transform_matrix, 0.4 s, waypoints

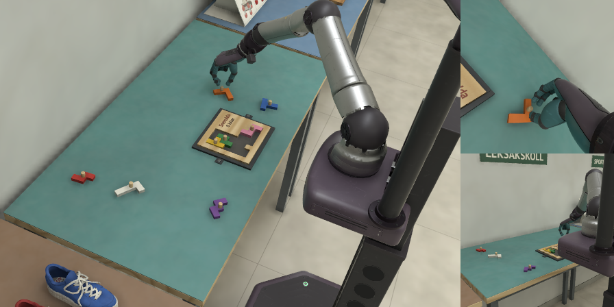R 588 -382 51, 0 0 -100, 96 29 0, 18, tips 15 30 125, 24 63 125, 6 64 125, -10 40 66, -22 39 59. Base. Camera 37 1152 1256, 22 -69 -69, -91 -39 11
matrix: -0.286 0.958 -0.004 0.588 0.958 0.287 0.004 -0.382 0.005 -0.002 -1.000 0.051; gripper: 0.018; thumb: 0.015 0.030 0.125; index: 0.024 0.063 0.125; middle: 0.006 0.064 0.125; ring: -0.010 0.040 0.066; little: -0.022 0.039 0.059
base: 0.000 0.000 0.000

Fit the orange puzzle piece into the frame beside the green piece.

matrix: -0.288 0.958 -0.002 0.589 0.958 0.288 0.003 -0.382 0.003 -0.001 -1.000 0.050; gripper: 0.019; index: 0.024 0.064 0.125; middle: 0.006 0.064 0.126; little: -0.021 0.039 0.059
